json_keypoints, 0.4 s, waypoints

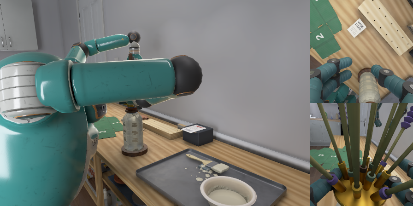R 302 281 261, -12 98 -18, 98 15 14, 71, tips 0 -39 147, 12 67 147, -12 33 147. L 353 509 323, -1 0 -100, 92 -40 -1, 30, tips 0 24 146, 12 -22 147, -12 -23 147. Base. Camera 211 -711 447, 20 96 -21, 98 -21 -3
{"right": {"points": [316.5, 164.4, 282.7, 257.3, 274.6, 254.2, 346.4, 288.3, 267.3], "thumb": [0.0, -38.6, 146.6], "index": [11.5, 66.7, 146.7], "middle": [-11.5, 32.5, 147.2]}, "left": {"points": [353.6, 508.9, 442.7, 375.4, 499.1, 322.5, 329.7, 519.1, 322.9], "thumb": [0.0, 24.2, 145.8], "index": [11.5, -22.5, 146.9], "middle": [-11.5, -23.0, 146.9]}, "base": [0.0, 0.0, 0.000]}

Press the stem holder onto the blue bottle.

{"right": {"points": [316.9, 164.8, 276.6, 265.8, 276.3, 249.4, 338.8, 287.4, 260.1], "thumb": [0.0, -24.3, 140.9], "index": [11.5, 67.5, 146.5], "middle": [-11.5, 23.4, 144.0]}, "left": {"points": [353.6, 508.8, 442.8, 375.3, 499.1, 322.6, 329.7, 519.0, 323.0], "thumb": [0.0, 24.2, 145.9], "index": [11.5, -22.4, 146.9], "middle": [-11.5, -23.2, 146.9]}}
